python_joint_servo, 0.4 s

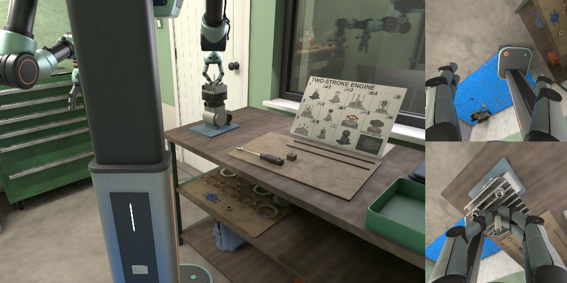R joints 39 -3 60 -3 -98 84, 636 -222 253, 0 0 -100, 12 -99 0, 9, tips 0 -14 145, 12 11 145, -12 12 146. L joints -30 11 135 11 -103 98, 277 251 241, 0 0 -100, 0 -100 0, 126, tips 0 75 145, 12 -74 147, -12 -74 147. Torso joints 943. Base. Camera -784 -250 540, 92 3 -40, 2 -100 -2
right.servo_j([0.673, -0.049, 1.049, -0.045, -1.702, 1.473])
right.gripper.move(0.009)
right.move_thumb(0.000, -0.014, 0.145)
right.move_index(0.012, 0.011, 0.145)
right.move_middle(-0.012, 0.012, 0.146)
left.servo_j([-0.520, 0.197, 2.355, 0.185, -1.801, 1.714])
left.gripper.move(0.126)
left.move_thumb(0.000, 0.075, 0.145)
left.move_index(0.012, -0.074, 0.147)
left.move_middle(-0.012, -0.074, 0.147)
torso.move(0.943)
base.move(0.000, 0.000, 0.000)

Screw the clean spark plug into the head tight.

right.servo_j([0.672, -0.048, 1.048, -0.044, -1.703, 1.475])
right.gripper.move(0.022)
right.move_thumb(0.000, -0.020, 0.145)
right.move_index(0.012, 0.019, 0.146)
right.move_middle(-0.012, 0.019, 0.146)
left.servo_j([-0.520, 0.196, 2.355, 0.185, -1.802, 1.714])
